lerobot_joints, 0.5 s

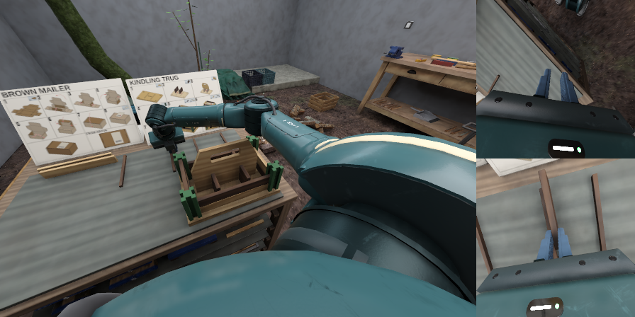R joints 80 28 -87 69 -119 74 64, 647 -200 67, 39 -13 -91, -32 -95 0, 11. L joints 83 73 -72 111 -74 91 -130, 403 298 184, 0 -29 -96, -19 94 -29, 20. Torso joints 416. Base. Head -43 43. Camera 90 -56 489, 54 -49 -68, -68 -74 0
{"right_j1.pos": 80.3, "right_j2.pos": 27.9, "right_j3.pos": -87.5, "right_j4.pos": 69.5, "right_j5.pos": -119.3, "right_j6.pos": 73.7, "right_j7.pos": 64.4, "right_grip.pos": 10, "left_j1.pos": 83.0, "left_j2.pos": 73.4, "left_j3.pos": -72.2, "left_j4.pos": 110.6, "left_j5.pos": -74.2, "left_j6.pos": 90.8, "left_j7.pos": -130.4, "left_grip.pos": 18, "t1.pos": 415.7, "forward.pos": 0.0, "left.pos": 0.0, "turn_left.pos": 0.0, "pan.pos": -42.5, "tilt.pos": 43.0}

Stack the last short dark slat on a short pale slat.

{"right_j1.pos": 82.3, "right_j2.pos": 28.3, "right_j3.pos": -86.6, "right_j4.pos": 70.4, "right_j5.pos": -118.2, "right_j6.pos": 76.0, "right_j7.pos": 63.9, "right_grip.pos": 0, "left_j1.pos": 83.0, "left_j2.pos": 73.4, "left_j3.pos": -72.2, "left_j4.pos": 110.6, "left_j5.pos": -74.2, "left_j6.pos": 90.8, "left_j7.pos": -130.4, "left_grip.pos": 18, "t1.pos": 415.7, "forward.pos": 0.0, "left.pos": 0.2, "turn_left.pos": 0.0, "pan.pos": -42.5, "tilt.pos": 43.0}
